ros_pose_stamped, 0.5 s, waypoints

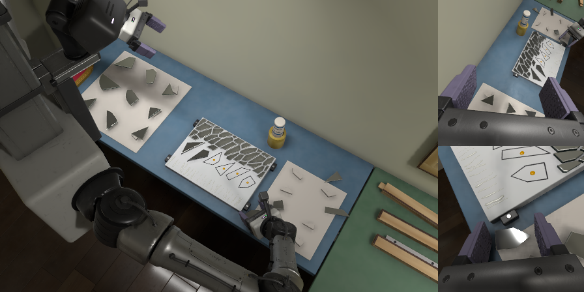R 387 -316 22, 11 79 -60, 99 -13 0, 64. L 440 204 341, 49 -66 -57, -81 -59 0, 94. Base. Camera 11 -609 1323, 30 37 -88, 76 -65 -1
right_pose: {position: {x: 0.3872, y: -0.3163, z: 0.0222}, orientation: {x: -0.674, y: -0.590, z: -0.336, w: 0.291}}
right_gripper: {position: 0.0641}
left_pose: {position: {x: 0.4402, y: 0.2044, z: 0.3406}, orientation: {x: 0.791, y: -0.401, z: 0.413, w: 0.207}}
left_gripper: {position: 0.0940}
base: {forward: 0.0000, left: 0.0000, turn_left: 0.000}

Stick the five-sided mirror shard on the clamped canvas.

right_pose: {position: {x: 0.3872, y: -0.3163, z: 0.0212}, orientation: {x: -0.673, y: -0.591, z: -0.336, w: 0.291}}
right_gripper: {position: 0.0480}
left_pose: {position: {x: 0.4402, y: 0.2043, z: 0.3406}, orientation: {x: 0.791, y: -0.401, z: 0.413, w: 0.207}}
base: {forward: -0.0002, left: -0.0001, turn_left: 0.000}
